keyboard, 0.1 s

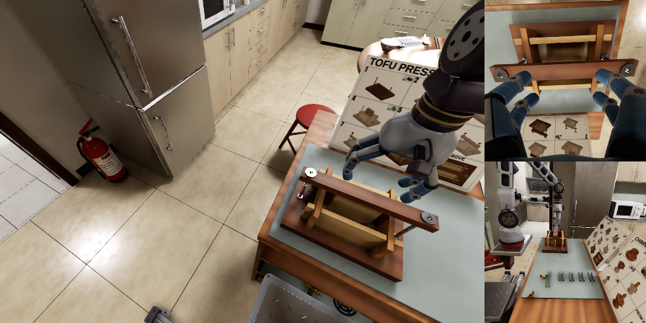R 269 333 226, -1 100 0, -88 -1 47, 88, tips 18 -55 147, 18 50 146, -18 50 147, -18 -49 146. Base. Camera 534, 0 78 63, 100 0 0

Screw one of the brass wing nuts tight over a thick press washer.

> d19 f1 s13 x18 thumb 0 2 0 index 0 -4 0 middle 0 -4 0 ring 0 3 0
